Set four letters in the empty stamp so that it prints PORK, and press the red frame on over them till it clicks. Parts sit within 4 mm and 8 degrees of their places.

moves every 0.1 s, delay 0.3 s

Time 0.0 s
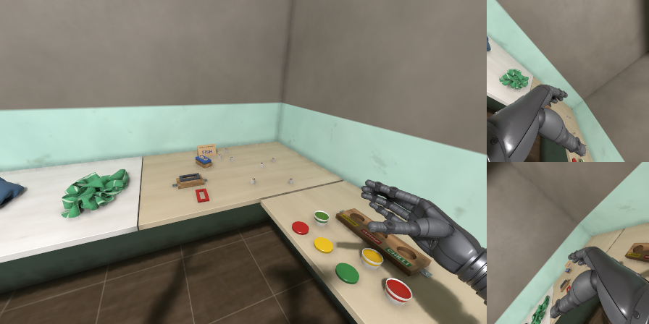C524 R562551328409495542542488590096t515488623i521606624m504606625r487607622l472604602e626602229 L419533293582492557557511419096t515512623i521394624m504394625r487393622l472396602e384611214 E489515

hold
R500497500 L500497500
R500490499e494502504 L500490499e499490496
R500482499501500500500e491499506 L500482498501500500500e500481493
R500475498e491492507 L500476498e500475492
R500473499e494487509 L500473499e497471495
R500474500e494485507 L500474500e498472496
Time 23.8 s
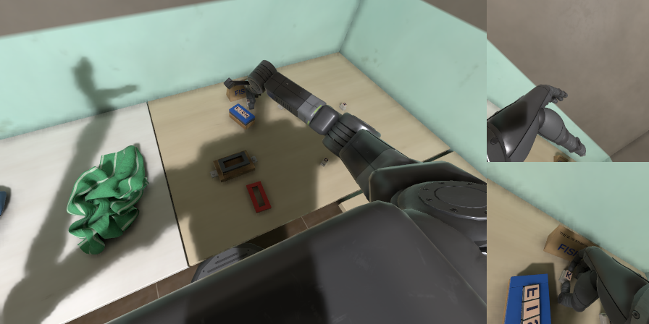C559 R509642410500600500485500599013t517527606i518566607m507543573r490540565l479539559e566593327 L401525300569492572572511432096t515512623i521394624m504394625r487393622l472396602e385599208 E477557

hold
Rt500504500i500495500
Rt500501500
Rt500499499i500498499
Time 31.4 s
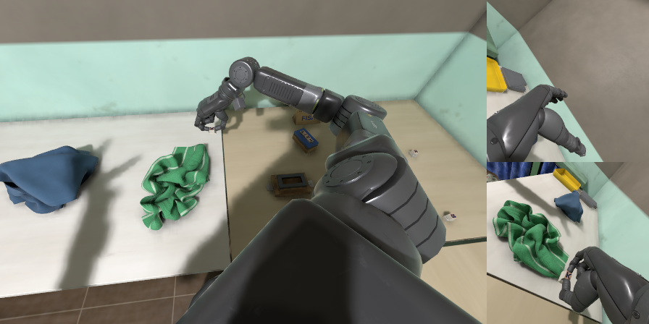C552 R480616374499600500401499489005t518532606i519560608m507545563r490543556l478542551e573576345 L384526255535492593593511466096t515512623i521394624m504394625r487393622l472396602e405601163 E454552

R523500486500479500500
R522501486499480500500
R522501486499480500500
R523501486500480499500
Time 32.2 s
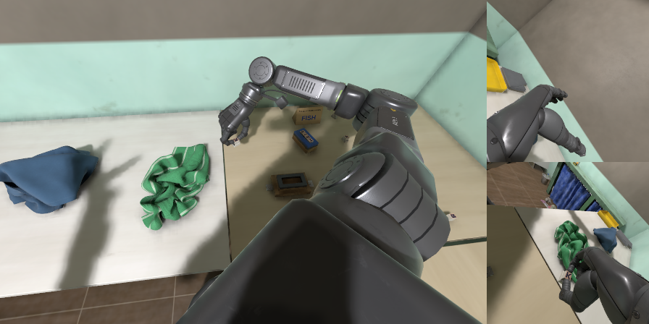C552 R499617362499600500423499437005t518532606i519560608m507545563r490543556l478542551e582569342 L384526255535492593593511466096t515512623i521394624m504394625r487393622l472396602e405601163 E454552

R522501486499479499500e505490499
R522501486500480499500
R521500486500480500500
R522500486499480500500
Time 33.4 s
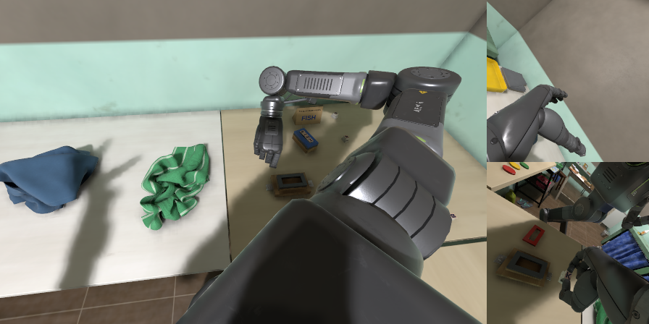C552 R527619345500600499498499400005t518532606i519560608m507545563r490543556l478542551e590552339 L384526255535492593593511466096t515512623i521394624m504394625r487393622l472396602e405601163 E454552

R504514498
R501508499
R500503500
hold
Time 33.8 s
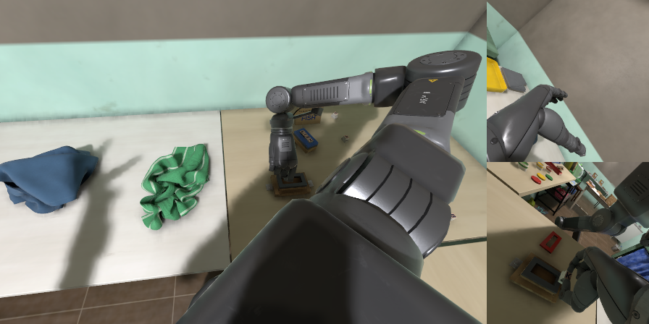C552 R535629340500600498511498401005t518532606i519560608m507545563r490543556l478542551e591550338 L384526255535492593593511466096t515512623i521394624m504394625r487393622l472396602e405601164 E454552

hold
Ri501494497
hold
hold
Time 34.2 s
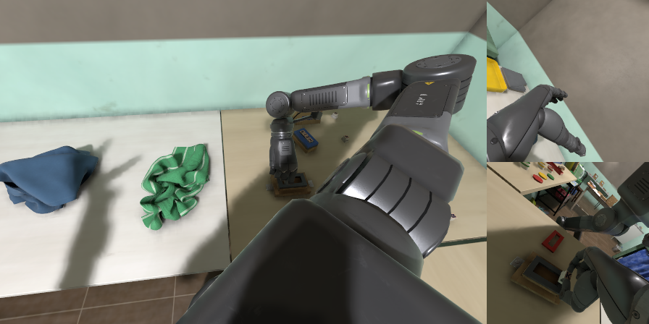C552 R535630340500600498511498401005t518532606i519560608m507545563r490543556l478542551e591550338 L384526255535492593593511466096t515512623i521394624m504394625r487393622l472396602e405601164 E454552

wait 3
R498500500
hold
hold
R499499501
hold
hold
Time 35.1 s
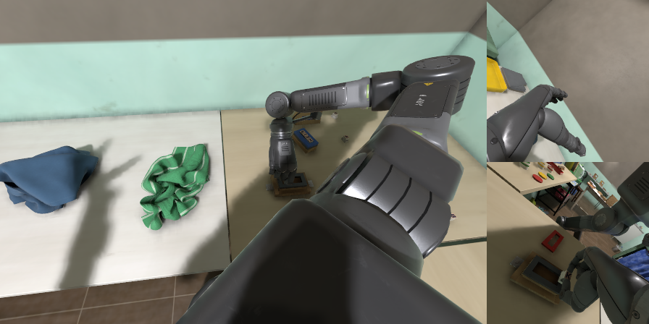C552 R535630340500600498511498401005t518532606i519560608m507545563r490543556l478542551e591551338 L384526255535492593593511466096t515512623i521394624m504394625r487393622l472396602e405601164 E454552

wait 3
R504503500
R507506500
R506508500
R501509500
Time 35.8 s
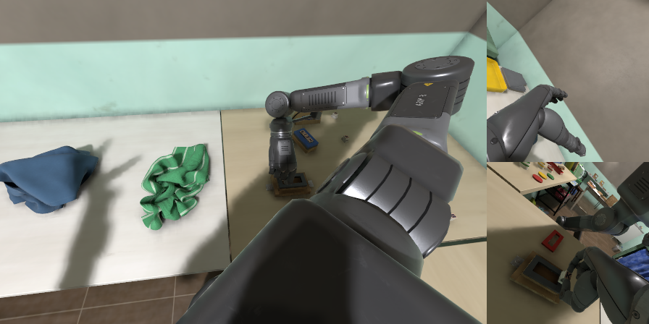C552 R535631340500600498511498401005t518532606i519560608m507545563r490543556l478542551e591550338 L384526255535492593593511466096t515512623i521394624m504394625r487393622l472396602e405601164 E454552

R499509500
R499508500
R500505500
hold
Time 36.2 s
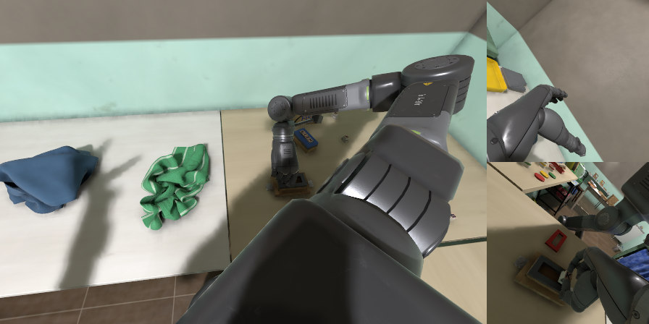C552 R537635340500600498511498401005t518532606i519560608m507545563r490543556l478542551e591551338 L384526255535492593593511466096t515512623i521394624m504394625r487393622l472396602e405601164 E454552

hold
hold
R498502500
R498504500
R497504500
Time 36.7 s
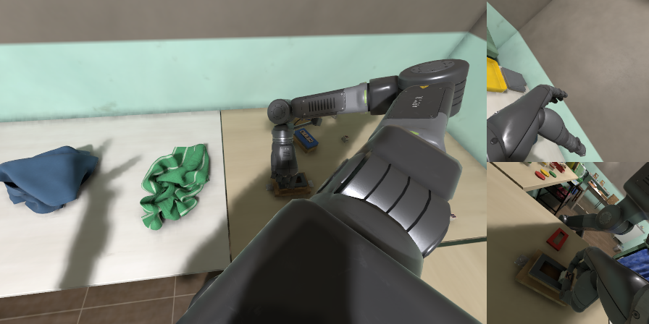C552 R537636340500600498511498401005t518532606i519560608m507545563r490543556l478542551e591552338 L384526255535492593593511466096t515512623i521394624m504394625r487393622l472396602e405601164 E454552

R497502500t499502499i500495497
R497500500t500501500i500498499
Rt500499500i500501500
Rt500498500
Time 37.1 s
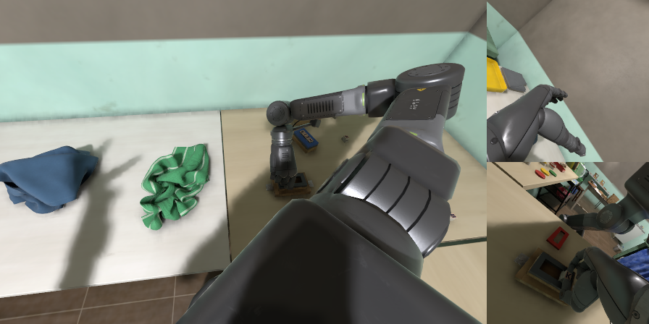C552 R536638340500600498511498401005t518532606i518560608m507545563r490543556l478542551e591555338 L384526255535492593593511466096t515512623i521394624m504394625r487393622l472396602e405601164 E454552

Rt500498500i500502500
Rt500497500i500503500
Rt500496500i500504500
Rt500498500m500499504r500499502l500499502
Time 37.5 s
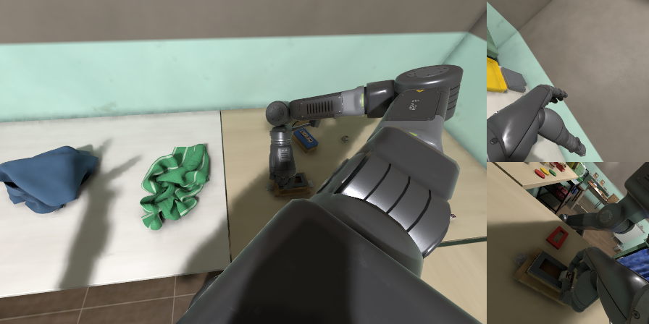C552 R536638340500600498511498401008t518530606i518562608m507545563r490543556l478542551e591555338 L384526255535492593593511466096t515512623i521394624m504394625r487393622l472396602e405601164 E454552

Rm500498507r500498506l500499503
Ri499501500m500498507r500499504
R499497500m500500506r500497504l501498504
R499485500m500501505r500498504
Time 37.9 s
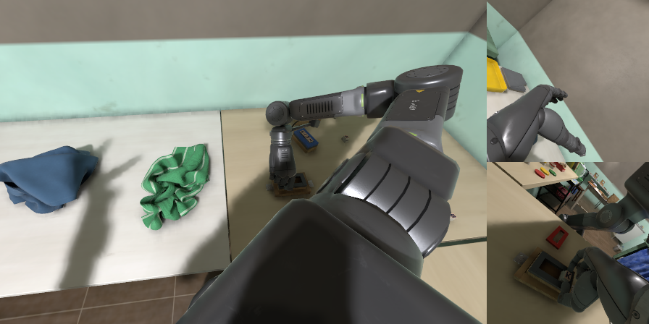C552 R536638340500600498511498401012t518527606i518566608m507544566r490542558l478541553e591555338 L384526255535492593593511466096t515512623i521394624m504394625r487393622l472396602e405601164 E454552

R499471500l501499503
R499461500
R499457500500499500500r500501502l500500502
R500460500
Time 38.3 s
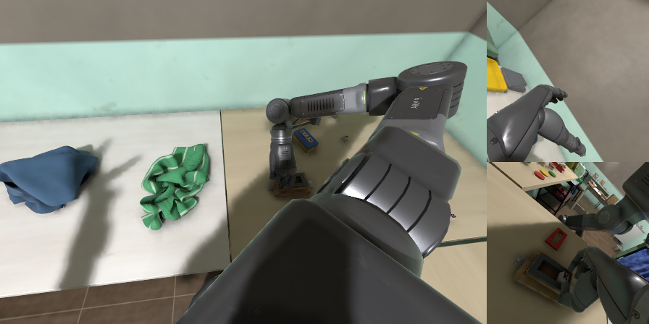C552 R536632340500600498511498401012t518528606i517566608m507544573r490539564l479539557e591551338 L384526255535492593593511466096t515512623i521394624m504394625r487393622l472396602e405601163 E454552

R500466500
R499480501l500500501
R499492501
hold
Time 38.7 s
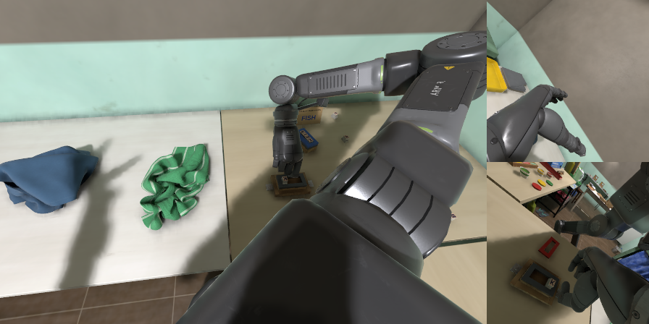C552 R536616340500600498512498401012t518528606i517566608m507544574r490540565l479539559e592538336 L384526255535492593593511466096t515512623i521394624m504394625r487393622l472396602e405601164 E454552

hold
hold
B500496496
B500485484
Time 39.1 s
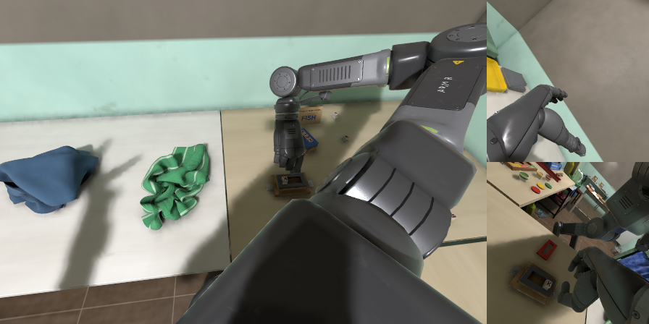C552 R536614340500600498512498401012t518528606i517566608m507544574r490540566l478539560e592538336 L384526255535492593593511466096t515512623i521394624m504394625r487393622l472396602e405601163 E454552

B499470468
B498458456
R505503505 B497454452
B498458455
B498469466
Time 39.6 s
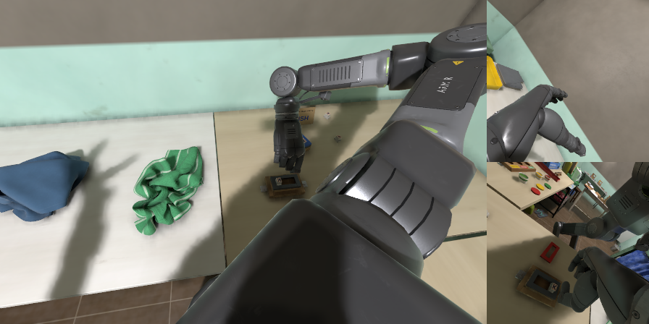C552 R537614341501600498512498401012t518528606i517566608m507544574r490540566l478539560e598538338 L384527255535491593593511465096t515512623i521394624m504394625r487393622l472396602e407601169 E454552

B499485484
R494496494501500499500
hold
R497499500
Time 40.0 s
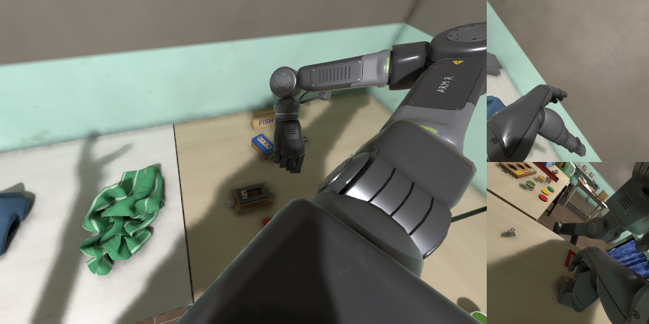C553 R535615339500600497512497401012t518528606i517566608m507544574r490540566l478539560e591537334 L383526254535493593593511465096t515512623i521394624m504394625r487393622l472396602e403601161 E454552

hold
hold
hold
hold
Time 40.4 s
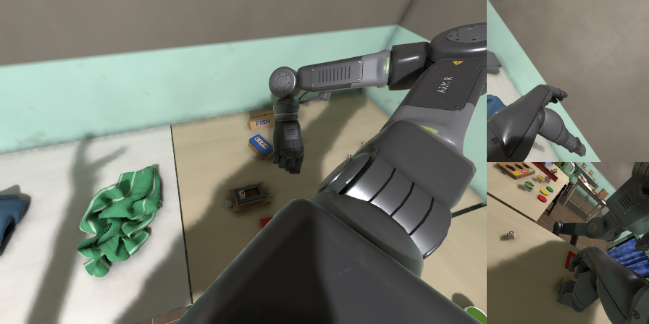C552 R536614340501600499512498401012t518528606i517566608m507544574r490540566l478539560e593538337 L383527255535491593593511466096t515512623i521394624m504394625r487393622l472396602e406601165 E454552

hold
hold
hold
R501501510500507500500
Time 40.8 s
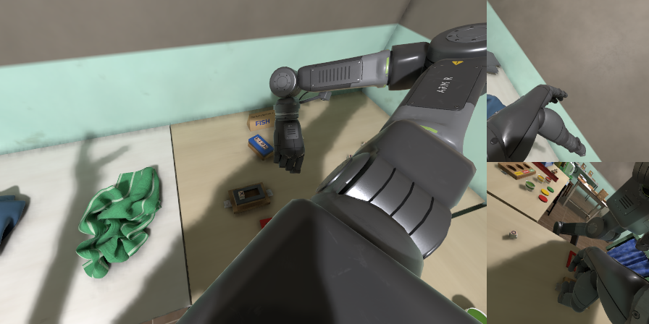C552 R536615340500600498512498401012t518528606i517566608m507544574r490540566l478539560e592538336 L384526255535492593593511466096t515512623i521394624m504394625r487393622l472396602e404601163 E454552

R504502519500514500500
R505502525500519500500
R505502525500519500500
R505502525500520500500
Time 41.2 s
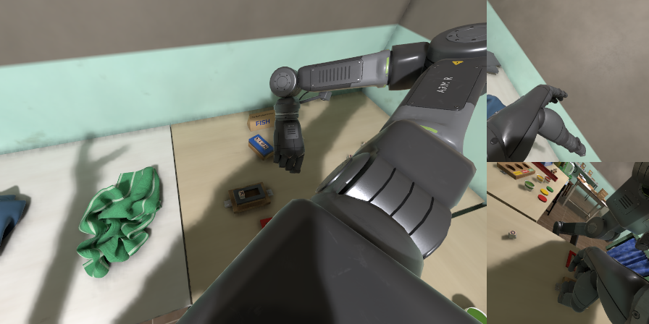C552 R536615342500600498505498400012t518528606i517566608m507544574r490540566l478539560e592537336 L384526255535492593593511466096t515512623i521394624m504394625r487393622l472396602e405601164 E454552

R505502526501520500500
R505502526501520499500
R504503526500520499500
R504503526500520500500
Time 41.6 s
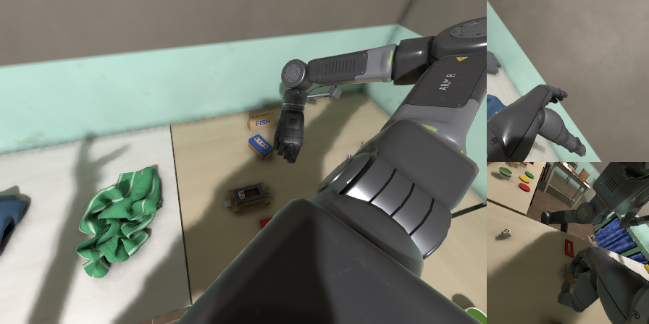C552 R539616352500600498478498403012t518528606i517566608m507544574r490540566l478539560e593535335 L384526255535492593593511466096t515512623i521394624m504394625r487393622l472396602e405601163 E454552

R505503526500520500500
R505502526501520500500
R505503526501520500500
R504502526501520500500
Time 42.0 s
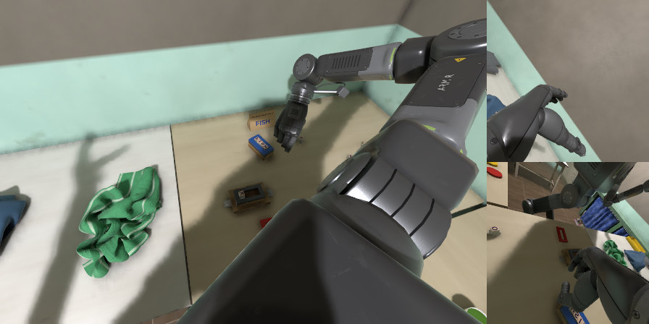C552 R541617363499600498451498413012t518528606i517566608m507544574r490540566l478539560e593536335 L384526255535492593593511466096t515512623i521394624m504394625r487393622l472396602e405601163 E454552

R504502526500521500500
R504502525500520500500
R505502525500520499500t499500500
R505502525501520499500
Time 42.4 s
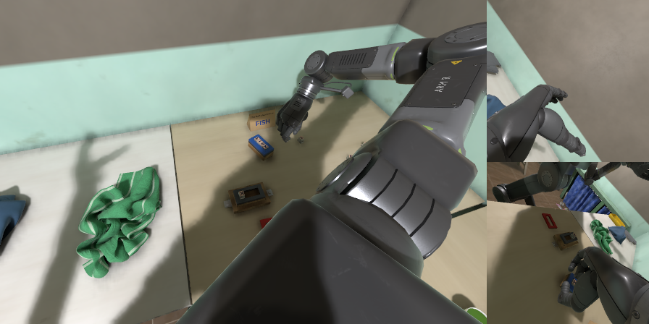C552 R543618374499600499428498430012t518528606i517566608m507544574r490540566l478539560e593538335 L384526255535492593593511466096t515512623i521394624m504394625r487393622l472396602e404601163 E454552

R504502524501520500500t500499500i500501500
R504502524501520500500t500499500
R504502524500520500500
R504502524500520499500
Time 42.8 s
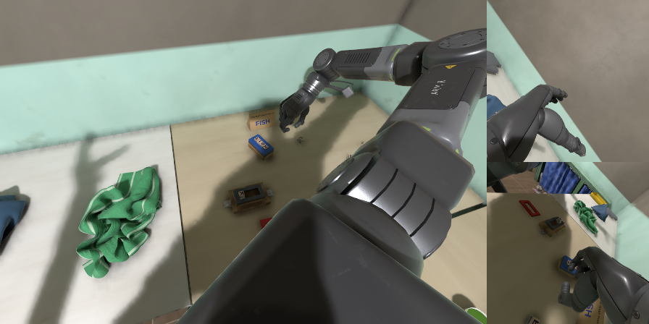C552 R546620384499600499411499454012t517528606i517566608m507544574r490540566l478539560e593540336 L384526255535492593593511466096t515512623i521394624m504394625r487393622l472396602e404601163 E454552

R504502523500520499500t500499500i500501500
R504502523501520500500
R504502522501520500500t500499500
R505502523501520500500
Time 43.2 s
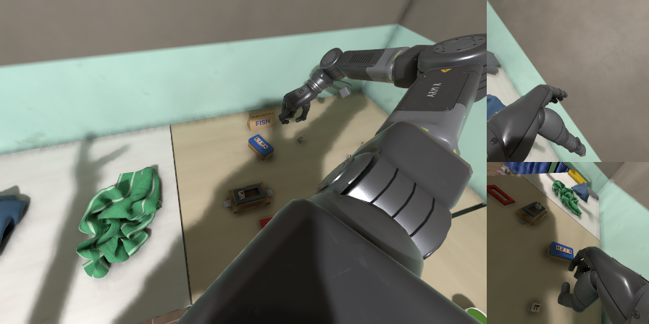C552 R548621394499600499402499480014t517527606i517567608m507544574r490540566l478539560e592543336 L384526255535492593593511466096t515512623i521394624m504394625r487393622l472396602e404601163 E454552

R505502523500520499500t500499500i500501500
R504502523500520499500
R503502523500520500500t500499500i500501500
R504501523501521500500
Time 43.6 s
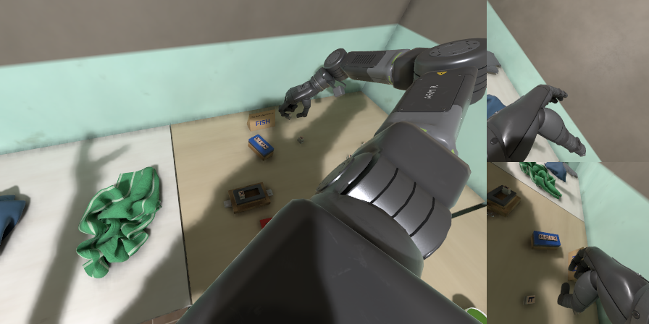C552 R550622403499600500400499509015t517526606i517568608m507544574r490540566l478539560e592545337 L384526255535492593593511466096t515512623i521394624m504394625r487393622l472396602e404601163 E454552

R504502523501520499500t500499500i500501499
R504504523501520499500
R504507525500520500500
R505515526500518500500
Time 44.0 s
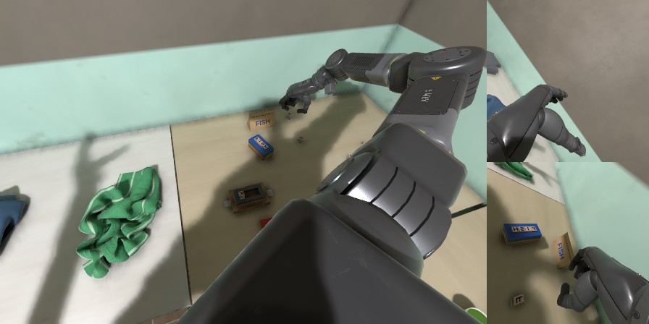C552 R552623412499600500407499537017t517524606i517569608m507544574r490540566l478539560e591548337 L384526255535492593593511466096t515512623i521394624m504394625r487393622l472396602e404601163 E454552

R505522525500515500500t499499500
R503523520501510499500
R501518513501505499500
R500511507501502499500
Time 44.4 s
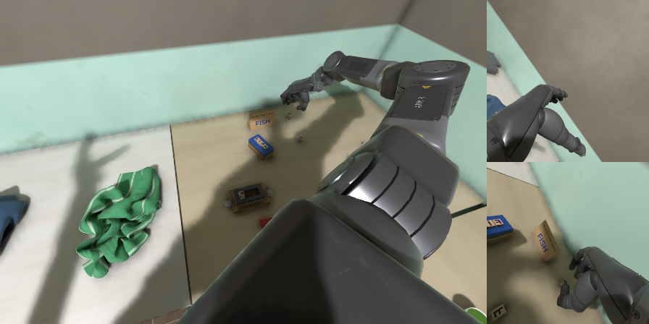C552 R555628423499600499420500560018t517524606i517570607m507544574r490540566l478539560e588559339 L384526255535492593593511466096t515512623i521394624m504394625r487393622l472396602e404601163 E454552

R500506503
R500502501500501500500
R499500500
hold
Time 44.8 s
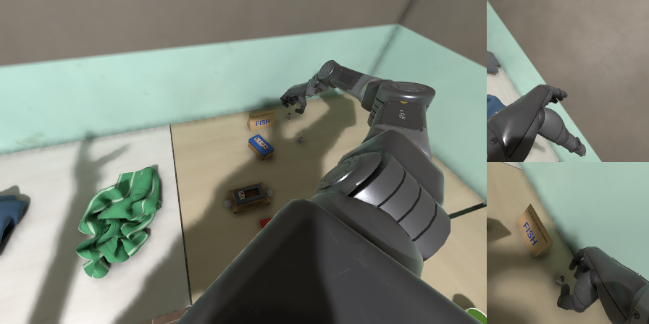C552 R556635428500600500425500566019t517523606i517570607m507544574r490540566l478539560e585565341 L383526255535492593593511466096t515512623i521394624m504394625r487393622l472396602e405601163 E454552

hold
hold
hold
hold
hold
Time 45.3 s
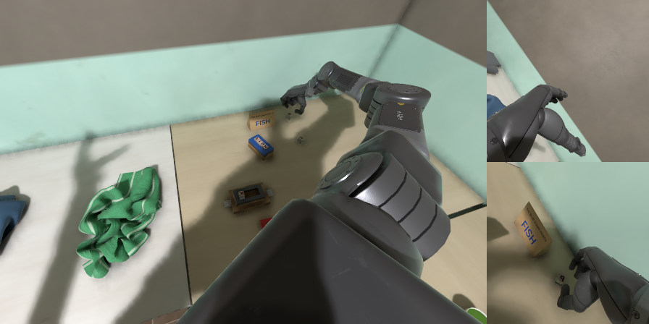C552 R556636428499600500425500567019t517523606i517570607m507544574r490540566l478539560e584566341 L384526255535492593593511466096t515512623i521394624m504394625r487393622l472396602e404601163 E454552

hold
hold
R499498499
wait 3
R498505501500500499500t500501500
R497511503500501499500t501503500i500498500
R497515502l500500499
R498514501l501500500
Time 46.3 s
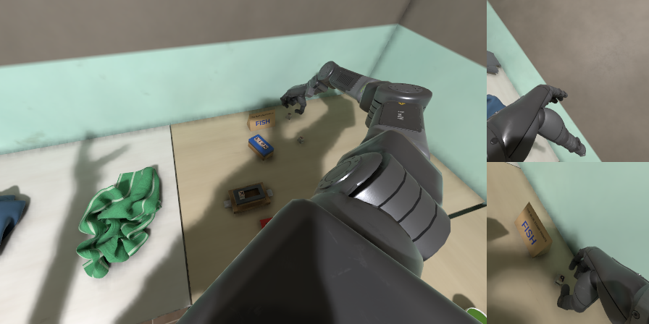C552 R556635428499600500425500567019t517523606i517570607m507544574r490540566l478539560e584566341 L384526255535492593593511466096t515512623i521394624m504394625r487393622l472396602e404601163 E454552

R499512500
R499510500t500503499i500497499m500500498r500500498l500501499
R499506499t500499500i500500501m500500501r500500501l500501500
Rt500501500i500498500m500499500r499500500
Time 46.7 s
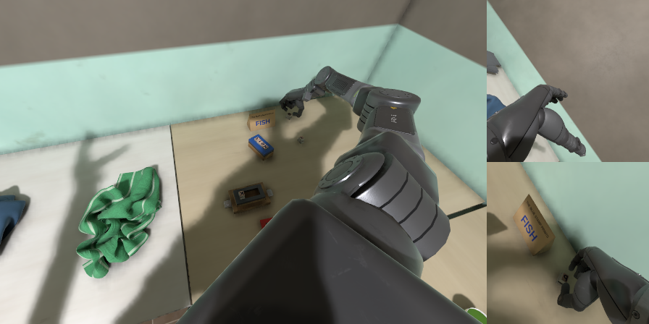C552 R555642429500600500426500567015t517526606i517568607m507544574r490540566l479539559e581571342 L384526255535492593593511466096t515512623i521394624m504394625r487393622l472396602e405601163 E454552

Ri500500501m500500501r500500501l500500501
Ri500498499l500499500
Rt500501500i500498500
Rt500504500i500495500
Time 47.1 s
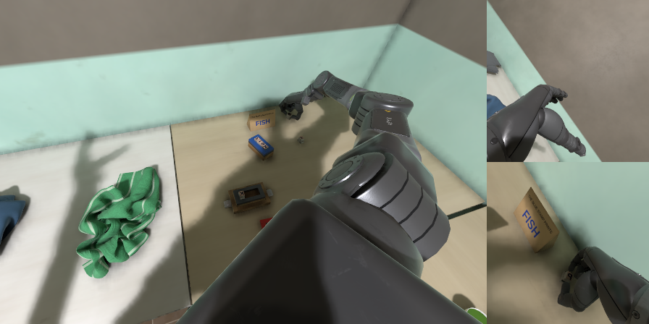C552 R555644429500600500426500567013t517527606i517566608m507544574r490540566l479540560e580572342 L384526255535492593593511466096t515512623i521394624m504394625r487393622l472396602e404601163 E454552

R499499500
Rt500504500i500495500
Ri501495500
Rt500499500i500499500
Rt500500499i500498499m500500499r500500499
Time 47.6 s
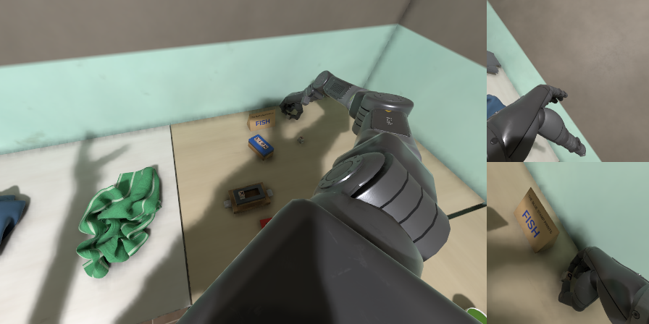C552 R555644429500600500426500567007t517531606i518562608m507544574r490540566l479539559e580572342 L384526255535492593593511466096t515512623i521394624m504394625r487393622l472396602e404601163 E454552

Rt501503498i501497498m500500497r500500497l501500497
hold
R499497500t501505498i501495498m500500497r500500497
R499486500t500504499m500500497r500500497l501501497
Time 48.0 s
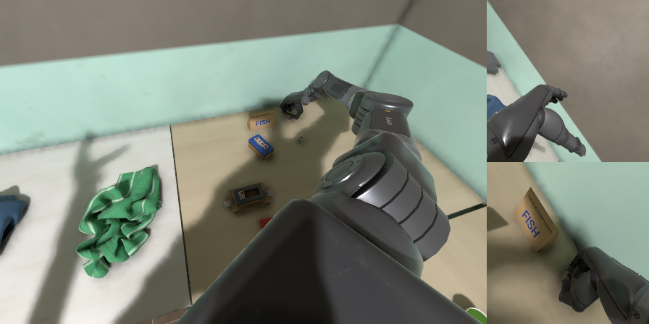C552 R555644429500600500426500567006t517531606i518560608m507544573r490540565l479539559e580572342 L384526255535492593593511466096t515512623i521394624m504394625r487393622l472396602e405601163 E454552

R499472500m500500497
R500462499m500500497r500500497l500500498
R500459499m500500497r500500497l500500498
R499458499
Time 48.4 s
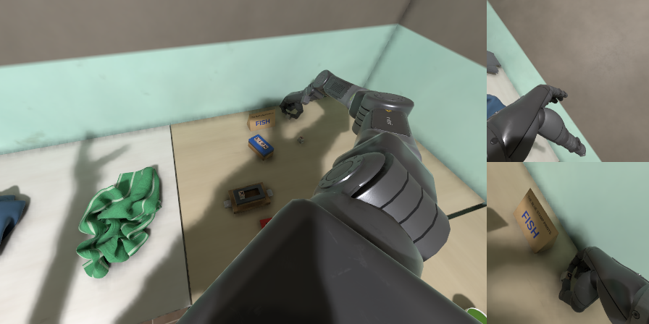C552 R555641429500600500426500567005t518532606i518560608m507544569r490540561l479539555e582569342 L384526255535492593593511466096t515512623i521394624m504394625r487393622l472396602e405601163 E454552

R499458500m500500497r500501498l500501498
R499462500
R499467500
R499480499m500501498r499501499l500501499
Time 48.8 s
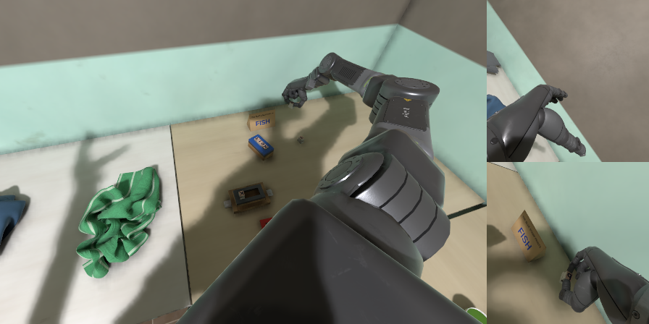C552 R555625429500600500426500567005t518532606i518560608m507544566r491540558l479540553e587559340 L383526255535492593593511466096t515512623i521394624m504394625r487393622l472396602e404601163 E454552

hold
hold
Rr500502499l500501500
hold
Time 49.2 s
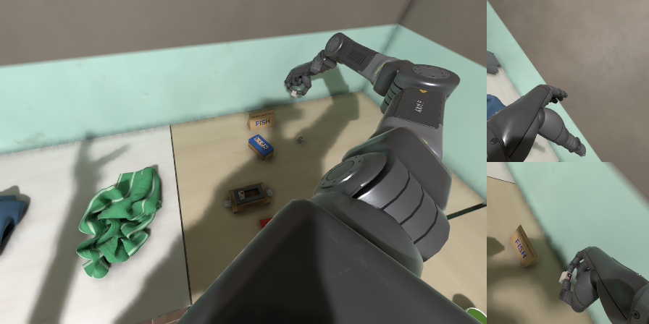C552 R555614429500600500426500567005t518532606i518560608m507545563r490541557l479541551e588555340 L384526255535492593593511466096t515512623i521394624m504394625r487393622l472396602e405601163 E454552

hold
B499500499
B494500491
B484501475
B472502458
B463504444
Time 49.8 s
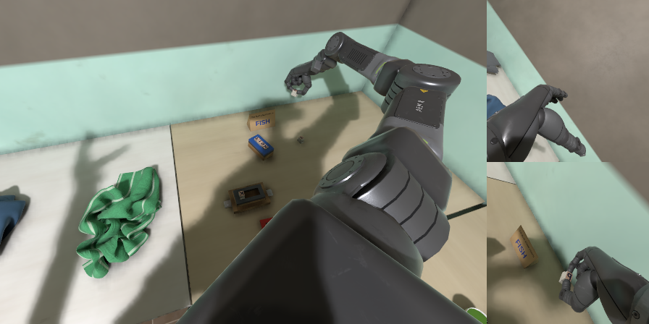C552 R555614429500600500426500567005t518532606i518560608m507545562r490543556l478542551e589555339 L384526255535492593593511466096t515512623i521394624m504394625r487393622l472396602e405601163 E454552

B457505436
B455505432
B457504435
B463504443
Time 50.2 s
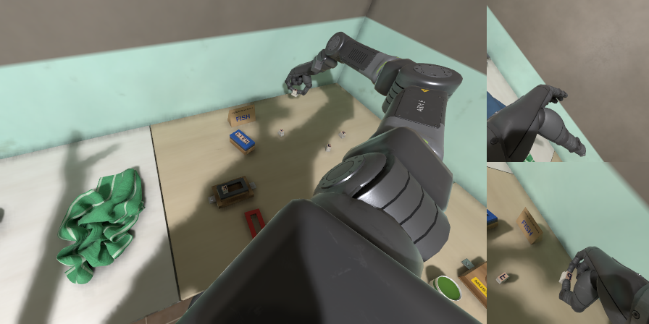C553 R556614428500600500426501567005t518532606i518560608m507545562r490543556l478542551e593555334 L384526254535492593593511465096t515512623i521394624m504394625r487393622l472396602e405601163 E454552

B470503454
B482502471
hold
hold
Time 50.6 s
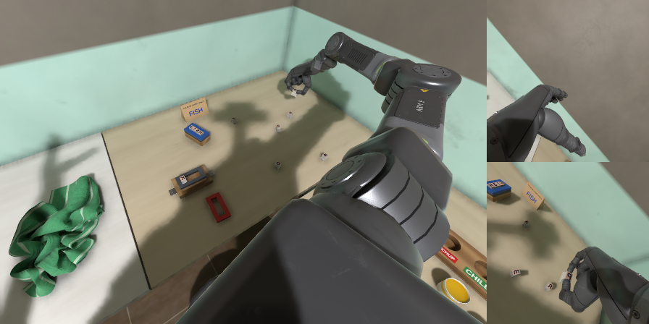C552 R555614429500600500426500567005t518532606i518560608m507545562r490543556l478542551e589556338 L383526255535492593593511466096t515512623i521394624m504394625r487393622l472396602e403601164 E454552

hold
hold
hold
hold
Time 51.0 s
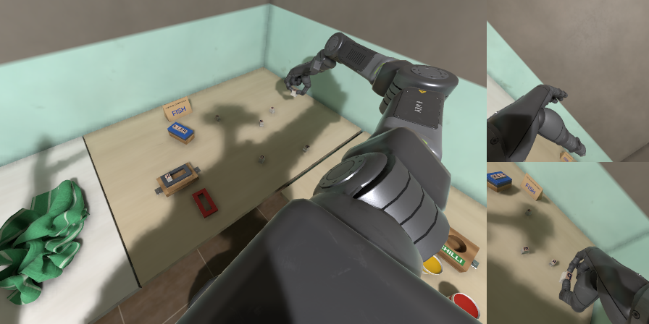C552 R555615429500600500426500567005t518532606i518560608m507545562r490543556l478542551e588556340 L383526255535492593593511466096t515512623i521394624m504394625r487393622l472396602e404601164 E454552

hold
hold
hold
E503501
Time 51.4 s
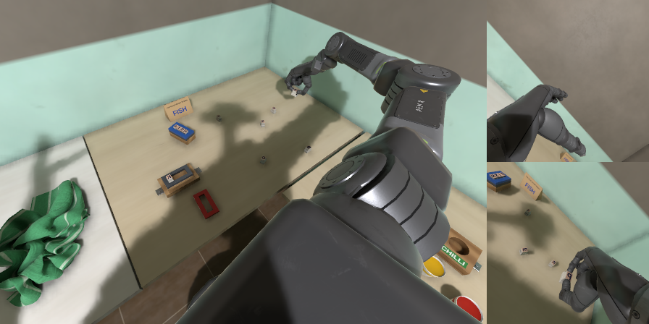C552 R555614429500600500426500567005t518532606i518560608m507545562r490543556l478542551e588555340 L384526255535492593593511466096t515512623i521394624m504394625r487393622l472396602e404601163 E454552

E521504
E551510
E583515
E601518
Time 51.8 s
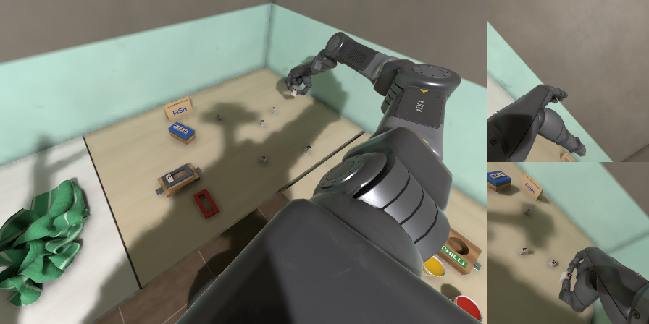C553 R557614428500600500426500568005t518532606i518560608m507545562r490543556l478542551e589555339 L384526255536492593593511465096t515512623i521394624m504394625r487393622l472396602e404601164 E455552

E600518
E577514
hold
hold
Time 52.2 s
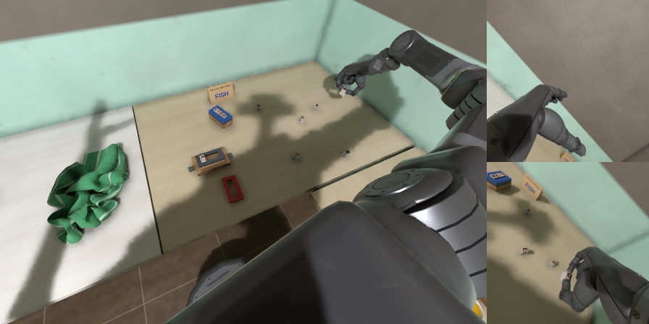C556 R617613401500600500453500588005t518532606i518560608m507545562r490543556l478542551e618554306 L397525293564492576576511436096t515512623i521394624m504394625r487393622l472396602e386600200 E474555

hold
hold
hold
hold
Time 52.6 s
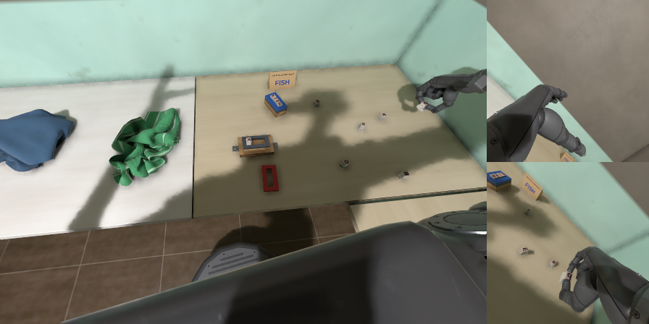C559 R649613374500600500472500596005t518532606i518560608m507545562r490543556l478542551e630554281 L411525314579492561562511422096t515512623i521394624m504394625r487393622l472396602e382599225 E485557

hold
R482499498
R463500496500501500500
R448501494500502500500
R443501493500503500500
R440502492
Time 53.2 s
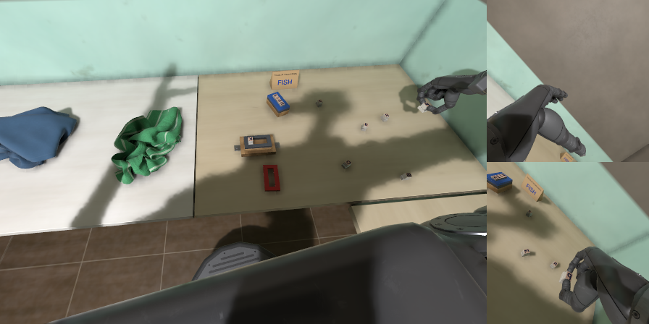C559 R642613373500600500472500596005t518532606i518560608m507545562r490543556l478542551e632549277 L412525315579492561561511422096t515512623i521394624m504394625r487393622l472396602e382599226 E486557

R440502492501502501500
R440502493501502501500
R440502493500502501500
R439502493500503501500
